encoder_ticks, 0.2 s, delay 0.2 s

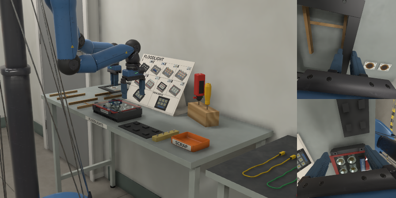R joints -11 -6 111 0 -104 -94, 389 -155 137, 1 0 -100, -97 -26 -1, 94. L joints 29 22 60 0 -83 -16, 503 449 58, 0 0 -100, -22 98 0, 23. Torso joints 816. Base. Camera -240 -1707 557, 40 88 -26, 91 -41 0
1919,1975,3313,2046,861,982,94,2374,2303,2735,2045,1107,1867,23,816,0,0,2048

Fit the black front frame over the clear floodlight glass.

1920,1974,3314,2046,861,982,94,2390,2270,2808,2053,1065,1851,14,816,0,0,2048
